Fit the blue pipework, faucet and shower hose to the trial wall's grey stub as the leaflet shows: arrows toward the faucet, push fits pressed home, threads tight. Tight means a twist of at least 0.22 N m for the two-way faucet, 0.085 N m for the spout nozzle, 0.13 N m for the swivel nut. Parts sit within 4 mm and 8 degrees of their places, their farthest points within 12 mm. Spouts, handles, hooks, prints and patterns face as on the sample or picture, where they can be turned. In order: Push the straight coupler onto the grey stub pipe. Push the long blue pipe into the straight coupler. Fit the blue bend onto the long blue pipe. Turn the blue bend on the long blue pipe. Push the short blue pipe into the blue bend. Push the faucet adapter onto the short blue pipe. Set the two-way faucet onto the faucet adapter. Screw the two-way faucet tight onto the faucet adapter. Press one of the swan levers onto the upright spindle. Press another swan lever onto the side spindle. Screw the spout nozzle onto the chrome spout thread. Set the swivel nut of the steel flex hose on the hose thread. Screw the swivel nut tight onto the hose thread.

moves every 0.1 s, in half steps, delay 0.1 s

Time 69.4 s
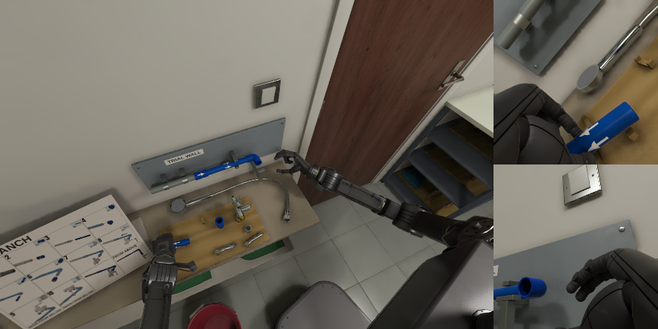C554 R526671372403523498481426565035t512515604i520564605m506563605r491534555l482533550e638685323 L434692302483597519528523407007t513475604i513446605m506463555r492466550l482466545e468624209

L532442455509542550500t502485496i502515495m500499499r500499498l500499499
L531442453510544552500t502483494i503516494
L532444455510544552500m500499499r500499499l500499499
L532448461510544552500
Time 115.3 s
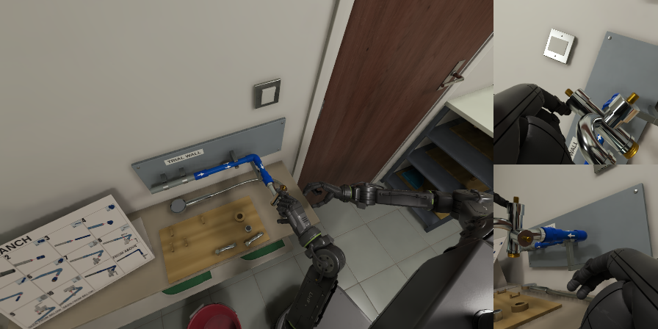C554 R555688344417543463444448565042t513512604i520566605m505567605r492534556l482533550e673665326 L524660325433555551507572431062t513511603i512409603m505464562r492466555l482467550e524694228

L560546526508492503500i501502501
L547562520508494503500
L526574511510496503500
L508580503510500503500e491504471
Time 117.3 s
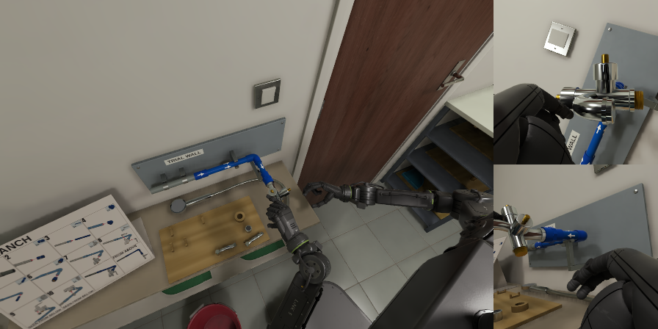C554 R555688344417543463444448565042t513512604i520566605m505567605r492534556l482533550e673664326 L516663322435554554504573432059t513511603i512415605m505464562r492466555l482467550e512690222

L522486506
L512492502500498500500i501492497
Li502491497
Li503490496
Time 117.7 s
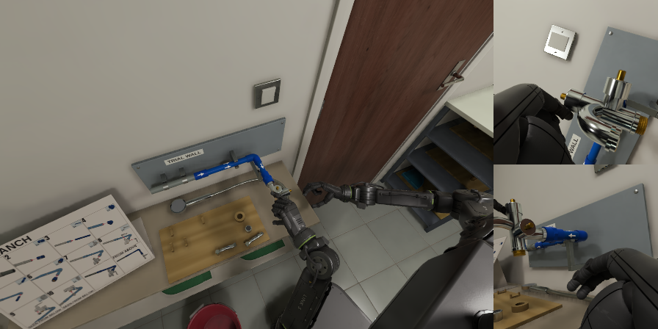C554 R555688344417543463444448565042t513512604i520566605m505567605r492534556l482533550e672664326 L519660323435555552506572431059t513511603i511415605m505464562r492466555l482467550e520693227

hold
L504498500i503490496
L510496503501500502500i503490496
L515496505i503489496
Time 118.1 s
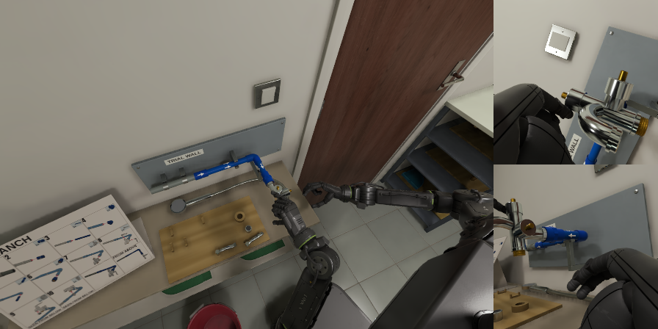C554 R555688344417543463444448565042t513512604i520566605m505567605r492534556l482533550e673665326 L519660323435555552506572431059t513511603i512414605m505464562r492466555l482467550e521693227

L517494506501498502500
L517496506i503489495
L515496505500500500500
Li505488495
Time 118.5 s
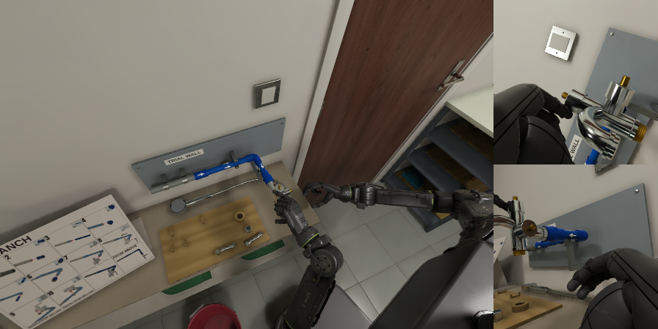C554 R555688344418543463444448565042t513512604i520566605m505567605r492534556l482533550e672665326 L521660324434555551507573432059t513511603i511413604m505464562r492466555l482467550e523694229

Li506487495
hold
Li507486494
hold
Li508486494
Li508486494
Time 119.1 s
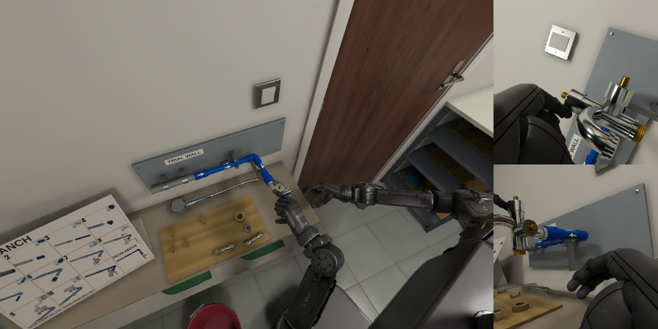C554 R555688344418543463444448565042t513512604i520566605m505567605r492534556l482533550e673665326 L521660324434555551508572432060t513511603i511413604m505464562r492466555l482467550e524694229

Li509486494
L504498500
L499502498i509485494
L488506492501506504500
L481510486501508504500
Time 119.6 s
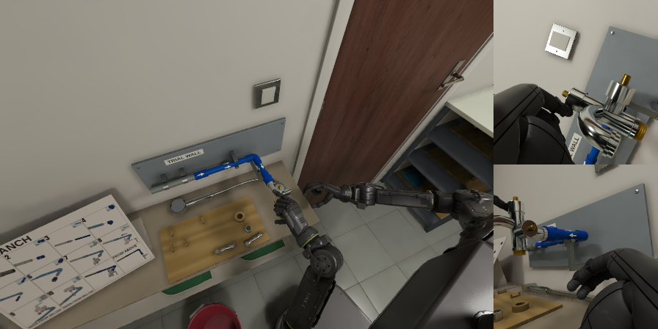C554 R555688344417543463444448565042t513512604i520566605m505567605r492534556l482533550e673664326 L520660323434555551508573432061t513511603i513411604m505464562r492466555l482467550e523694229

L483510479
L488508470i505490495
L493504462i502495497
L490502454501502502500i499500500
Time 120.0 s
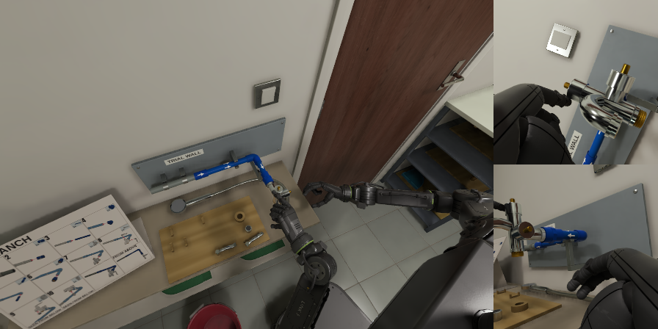C554 R555688345417543463444448565042t513512604i520566605m505567605r492534556l482533550e673664326 L517662320435554553505573432066t513511603i520400599m505464562r492466555l482467550e519693222

L465502451i495508504
L438502452i494509504e443474434
L414500453i495508503e430460427
L404498454i497505502e426450422
